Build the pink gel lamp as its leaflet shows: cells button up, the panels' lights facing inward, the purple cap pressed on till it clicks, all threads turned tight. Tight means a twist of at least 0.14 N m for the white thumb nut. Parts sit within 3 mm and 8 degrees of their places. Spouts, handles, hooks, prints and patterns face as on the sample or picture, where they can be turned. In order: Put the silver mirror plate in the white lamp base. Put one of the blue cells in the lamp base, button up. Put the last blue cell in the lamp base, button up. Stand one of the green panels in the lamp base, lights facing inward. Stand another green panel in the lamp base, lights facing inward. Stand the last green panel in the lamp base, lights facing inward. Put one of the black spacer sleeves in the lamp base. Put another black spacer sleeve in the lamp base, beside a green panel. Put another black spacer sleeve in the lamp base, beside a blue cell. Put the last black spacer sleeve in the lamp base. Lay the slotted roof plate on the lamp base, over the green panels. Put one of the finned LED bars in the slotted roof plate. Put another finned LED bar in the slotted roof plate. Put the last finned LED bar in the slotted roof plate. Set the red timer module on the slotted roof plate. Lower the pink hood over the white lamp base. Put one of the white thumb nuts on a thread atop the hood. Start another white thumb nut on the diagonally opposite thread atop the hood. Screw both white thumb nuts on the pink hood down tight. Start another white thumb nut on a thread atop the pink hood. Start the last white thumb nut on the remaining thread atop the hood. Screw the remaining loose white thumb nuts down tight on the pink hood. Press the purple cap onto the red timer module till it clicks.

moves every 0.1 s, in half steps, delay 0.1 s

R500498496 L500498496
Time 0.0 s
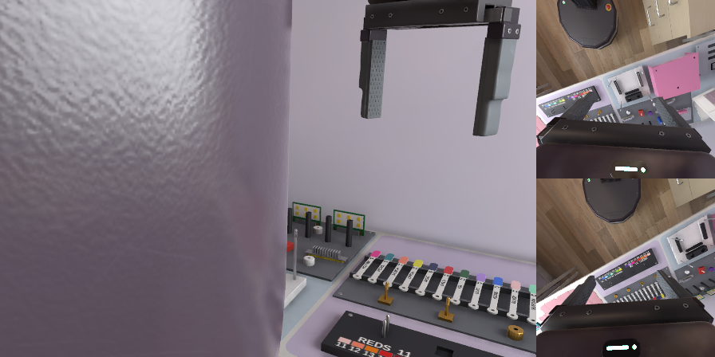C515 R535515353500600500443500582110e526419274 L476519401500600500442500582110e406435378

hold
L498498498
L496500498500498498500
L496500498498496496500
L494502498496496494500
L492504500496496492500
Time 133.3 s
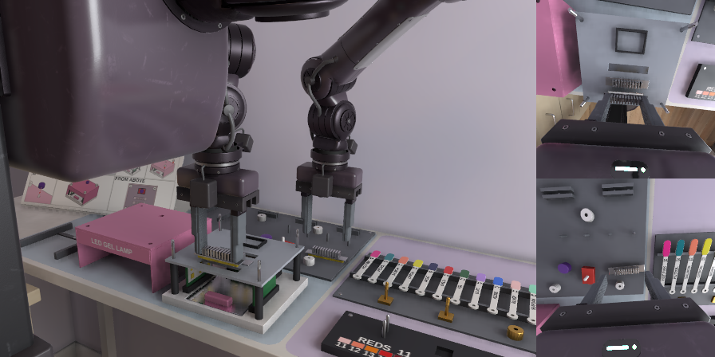C515 R529582450500600500588500453067e556471393 L483573406500600500588500453052e453472464

R500498496
R502498496
hold
hold
hold
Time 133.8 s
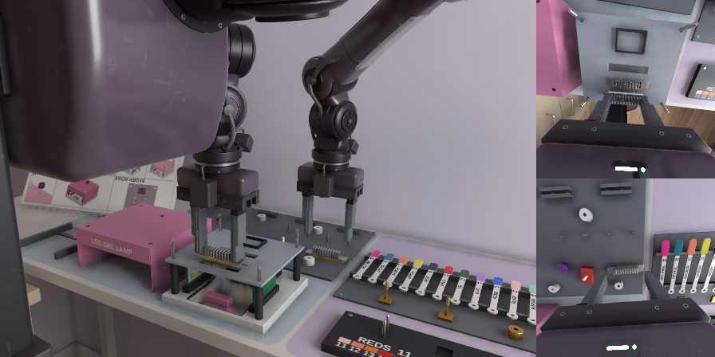C515 R530582449500600500588500453067e556471393 L483573406500600500588500453052e453472464

L498500498
L498504498
L498506498500498500500
L498508498
L498508500
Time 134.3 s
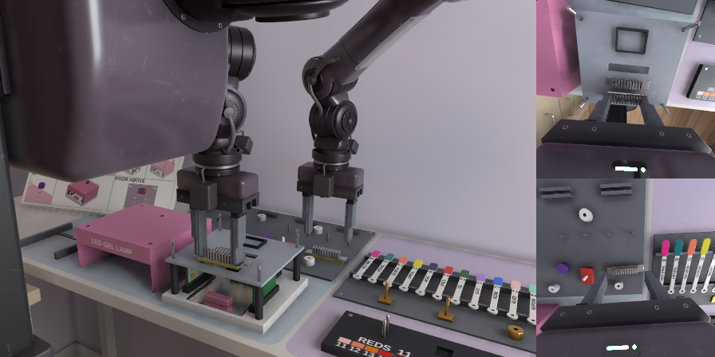C515 R530582449500600500588500453067e556471393 L483574406499600500589500454052e453472464

L500508500
L500506498
L498506498
L498506500
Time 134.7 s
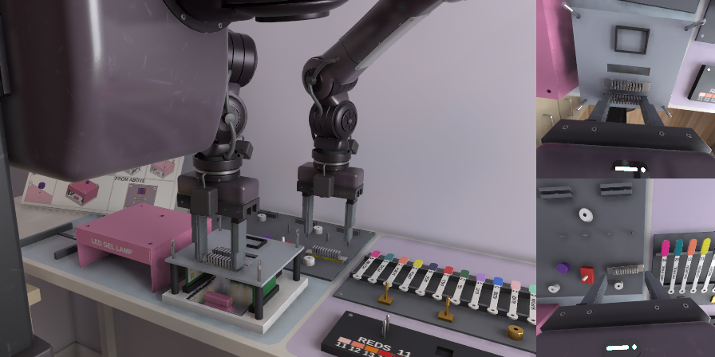C515 R530582449500600500588500453067e556471393 L483576406499600500589500454052e453473464

L498498498
hold
L498500500
hold
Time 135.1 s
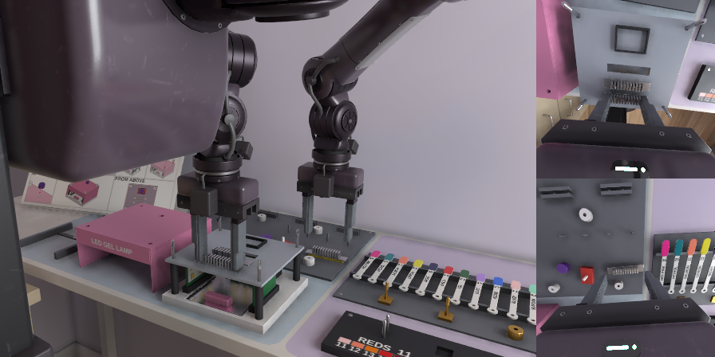C515 R530582449500600500588500453067e556471393 L483576406499600500589500454052e453474464

hold
hold
L498500498500500500510
L498500498500500500509
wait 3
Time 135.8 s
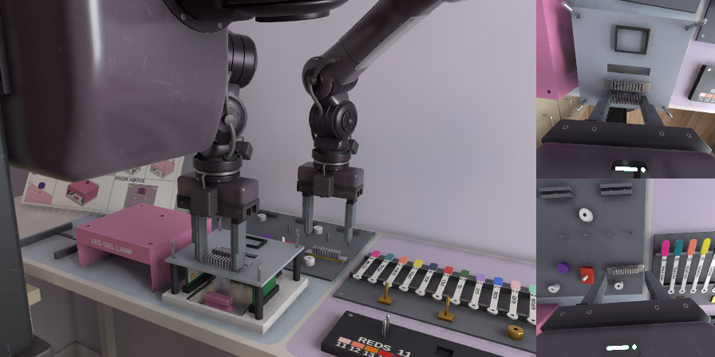C515 R530582449500600500588500453067e556471393 L483576406499600500589500454054e453474464

hold
hold
R498510498 L498480502
R498530498 L496452504
R498540498 L483436529
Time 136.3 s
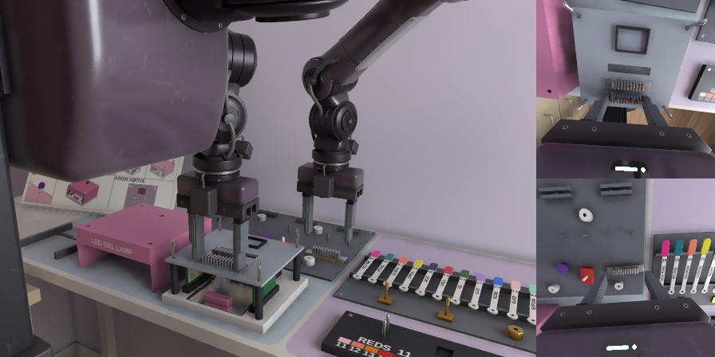C515 R530584449500600500588500453067e556473394 L483573407499600500589500454061e452471465

R498536500500500500460 L461438566
R498524500500500500460 L447454593
R496510500500500500460 L441476603
R498500498500500500460 L440492607e361486531
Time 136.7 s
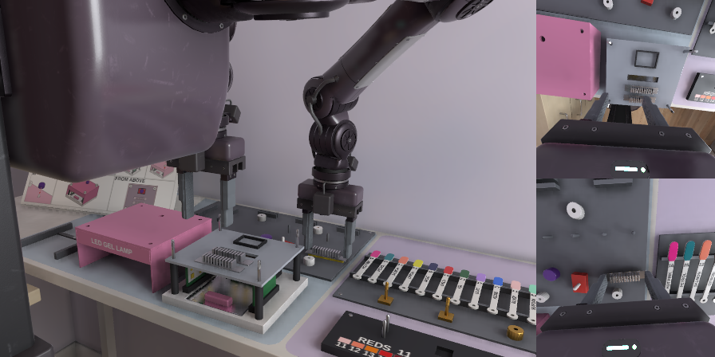C515 R530591449500600500588500453055e555477395 L475561422500600500589500454061e427463474

R500498498500500500460 L440498607e363492517
R500498498502500500490 L442498607502500500500e368500505
R500498498502500500490 L444498607e378504494
R500498498500500500490 L451498591e403506489
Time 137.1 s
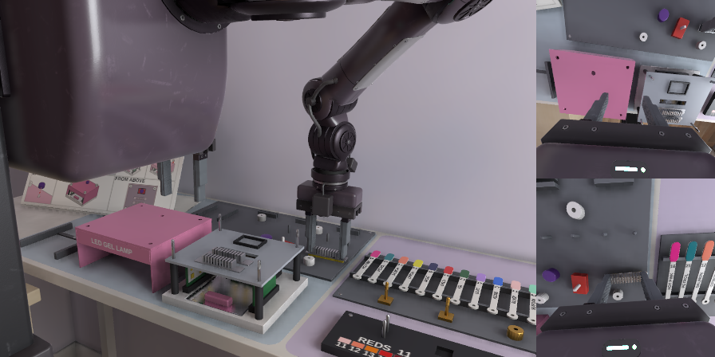C515 R529591449500600501588501453052e555477395 L461561446500600500589500454061e398463475

L461500566e433508489
L478500539e464504494
hold
hold
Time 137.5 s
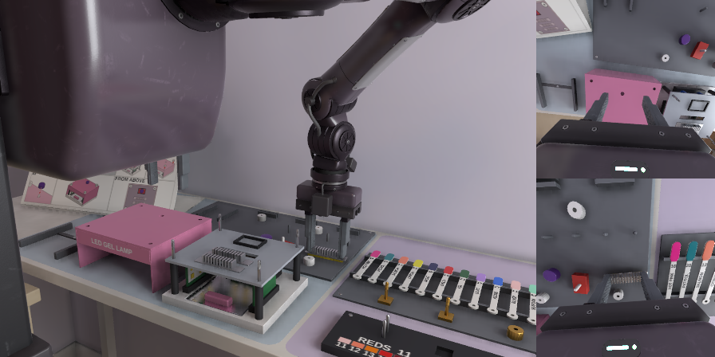C515 R529591449500600500588500453052e555476395 L454561459500600500589500454061e388464473

L502498496
L500498498500500500500
L500498498
hold
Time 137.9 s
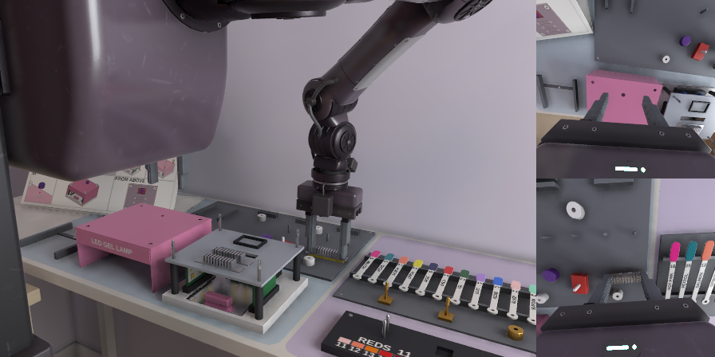C515 R529591449500600500588500453052e555476395 L454561459500600500589500454061e388464473

hold
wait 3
L502498496
hold
hold
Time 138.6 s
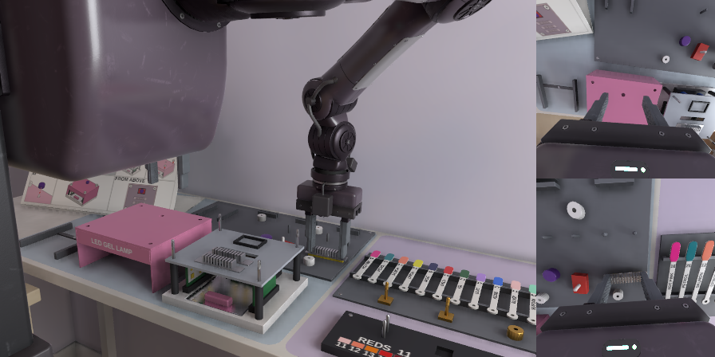C515 R529591449500600500588500453052e555476395 L454561459500600500589500454061e388464473

R498494496
R489474489
R477448479
R460424468
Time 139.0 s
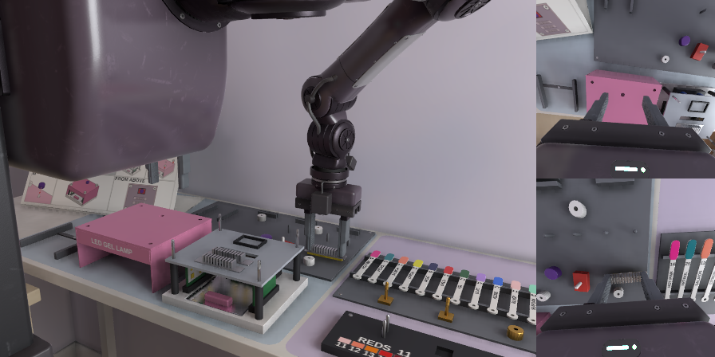C515 R528589449500600500589500453052e556475394 L455561459500600500589500454061e388464473

R446410457
R437410447e503446482
R429420444e497454488
R419444436e492470498
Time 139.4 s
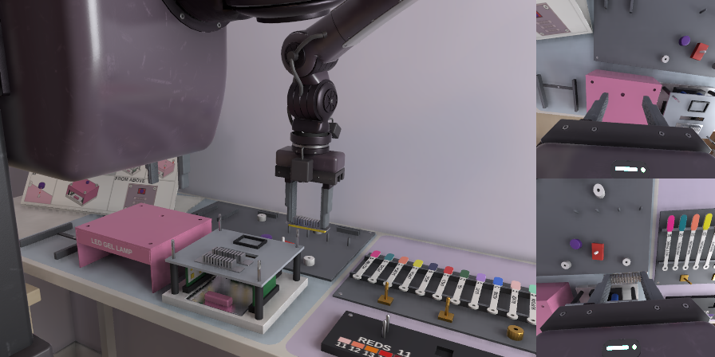C515 R518571440500600501588501453052e558464390 L454561459500600500589500454061e388464473

R410474429e485488513
R410508429
R416534434
R437542451500502500500
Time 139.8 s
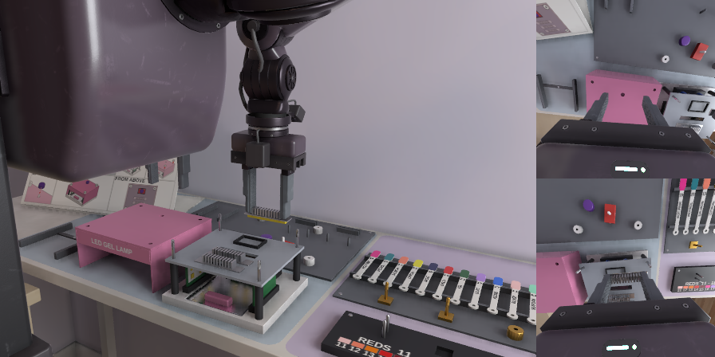C515 R497566424500600500588500453052e553463394 L454561459500600500589500454061e388464473

R462536470
R483520485
R496506492
R500500496
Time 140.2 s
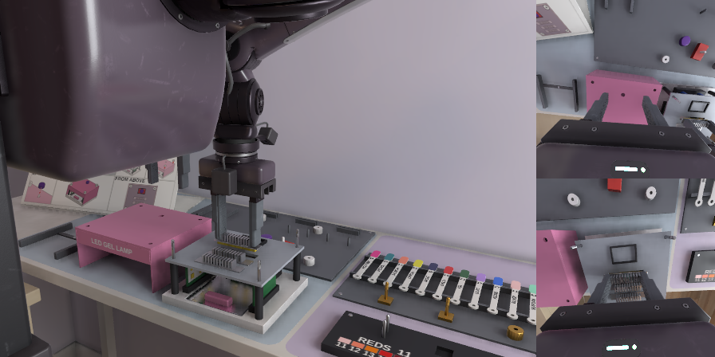C515 R489572419500600500588500453052e550467398 L454561459500600500589500454061e388464473

hold
hold
R500502498
R500504496
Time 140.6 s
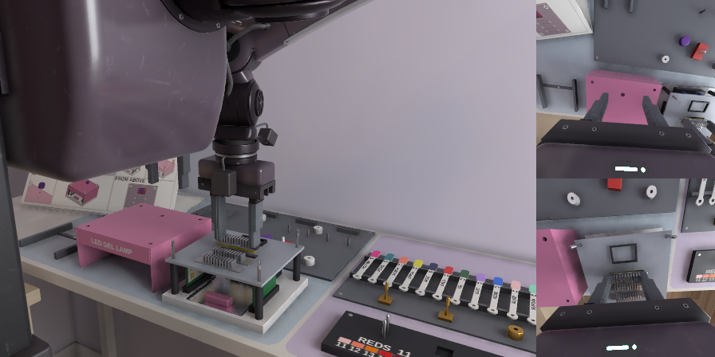C515 R489572419500600500588500453052e550467398 L454561459500600500589500454061e388464473

R500506496
R500506496
R502506498
R502506498
